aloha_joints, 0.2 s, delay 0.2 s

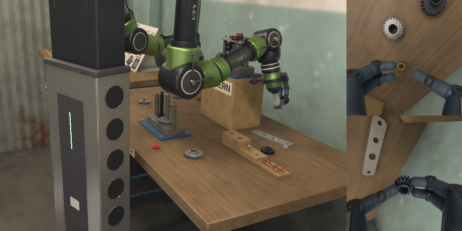R joints 13 -11 122 -15 -104 -30, 470 -331 156, 66 -7 -75, 72 34 61, 20, tips 0 -18 128, 12 19 131, -12 20 131. L joints -1 21 72 -8 -54 -167, 668 226 77, 0 0 -100, 98 18 0, 28, tips 0 23 129, 12 -22 131, -12 -22 131. Torso joints 761. Base. Camera -761 -900 529, 71 62 -32, 67 -74 3
[-0.010, 0.372, 1.263, -0.146, -0.949, -2.911, 0.22, 0.000, 0.023, 0.129, 0.012, -0.022, 0.131, -0.012, -0.022, 0.131, 0.232, -0.195, 2.135, -0.264, -1.819, -0.527, 0.16, 0.000, -0.018, 0.128, 0.012, 0.019, 0.131, -0.012, 0.020, 0.131, 0.761, 0.000, 0.000, 0.000]

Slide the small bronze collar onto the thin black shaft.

[-0.005, 0.367, 1.269, -0.141, -0.944, -2.917, 0.22, 0.000, 0.023, 0.129, 0.012, -0.022, 0.131, -0.012, -0.022, 0.131, 0.223, -0.200, 2.144, -0.267, -1.822, -0.520, 0.05, 0.000, -0.008, 0.123, 0.012, 0.012, 0.127, -0.012, 0.012, 0.128, 0.761, -0.024, 0.064, -0.102]
